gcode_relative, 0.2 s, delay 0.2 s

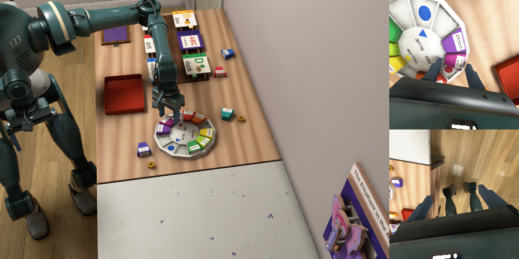R 417 2 227, 0 0 -100, 0 -100 0, 110. L 383 446 45, 0 -2 -100, -94 -35 0, 56. Base. Camera 1372 -55 1173, -58 36 -73, 53 85 0

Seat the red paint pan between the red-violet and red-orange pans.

T2 G91 G1 X-23.1 Y52.7 Z3.4 A0.0 B0.4 C-7.6 S56.0
